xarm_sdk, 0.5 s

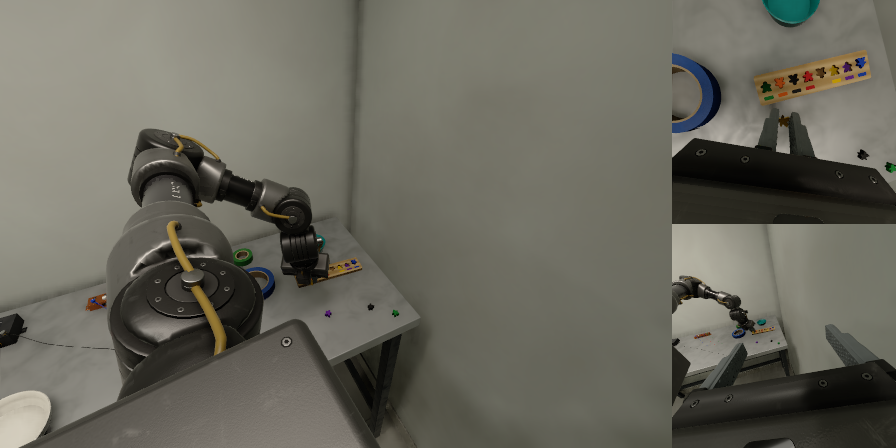R 421 -74 446, 28 94 -20, 96 -27 8, 110. L 330 609 57, 23 32 -92, 81 -59 -1, 15. Camera 94 75 676, 41 69 -60, 86 -51 0
right.set_servo_cartesian([421.1, -73.9, 445.9, 157.3, -77.3, 96.4])
right.set_gripper_position(850)
left.set_servo_cartesian([329.7, 608.6, 57.1, -179.7, -23.4, 53.9])
left.set_gripper_position(120)

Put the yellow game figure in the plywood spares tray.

right.set_servo_cartesian([421.3, -73.8, 446.1, 157.3, -77.3, 96.4])
left.set_servo_cartesian([380.5, 624.5, 57.5, -179.8, -23.6, 32.4])
left.set_gripper_position(104)
